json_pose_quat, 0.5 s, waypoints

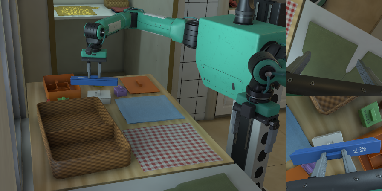R 494 -450 895, 1 0 -100, 85 -52 1, 35. L 456 424 988, 0 0 -100, 0 100 0, 110. Base. Camera 1223 975 1490, -53 -75 -40, -82 56 4
{"right": {"position": [0.494, -0.450, 0.895], "rotation": [0.003, 0.873, 0.487, 0.003], "gripper": 0.035}, "left": {"position": [0.456, 0.424, 0.988], "rotation": [0.001, 0.000, -1.000, 0.001], "gripper": 0.110}, "base": [0.000, 0.000, 0.000]}

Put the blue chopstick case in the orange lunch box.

{"right": {"position": [0.498, -0.526, 0.896], "rotation": [0.003, 0.977, 0.214, 0.002], "gripper": 0.000}}
